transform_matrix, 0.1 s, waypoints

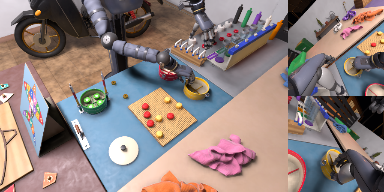R 665 59 75, 15 19 -97, 59 77 25, 21, tips 15 29 124, 21 64 125, 4 65 125, -12 65 122, -28 67 109. L 630 127 293, 0 0 -100, -100 0 0, 96, tips 15 12 123, 21 -106 124, 4 -106 125, -13 -107 122, -28 -104 102. Base. Camera 1145 -573 818, -53 37 -76, 56 83 1
right matrix: -0.795 0.588 0.151 0.665 0.607 0.771 0.194 0.059 -0.002 0.247 -0.969 0.075; gripper: 0.021; thumb: 0.015 0.029 0.124; index: 0.021 0.064 0.125; middle: 0.004 0.065 0.125; ring: -0.012 0.065 0.122; little: -0.028 0.067 0.109
left matrix: 0.001 -1.000 -0.001 0.630 -1.000 -0.001 0.001 0.127 -0.001 0.001 -1.000 0.293; gripper: 0.096; thumb: 0.015 0.012 0.123; index: 0.021 -0.106 0.124; middle: 0.004 -0.106 0.125; ring: -0.013 -0.107 0.122; little: -0.028 -0.104 0.102
base: 0.000 0.000 0.000

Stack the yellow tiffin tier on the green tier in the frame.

right matrix: -0.795 0.587 0.151 0.665 0.606 0.771 0.195 0.059 -0.002 0.247 -0.969 0.043; gripper: 0.010; thumb: 0.015 0.033 0.124; index: 0.021 0.058 0.125; middle: 0.004 0.058 0.125; ring: -0.012 0.057 0.122; little: -0.028 0.058 0.109
left matrix: 0.001 -1.000 -0.001 0.629 -1.000 -0.001 0.001 0.127 -0.001 0.001 -1.000 0.293
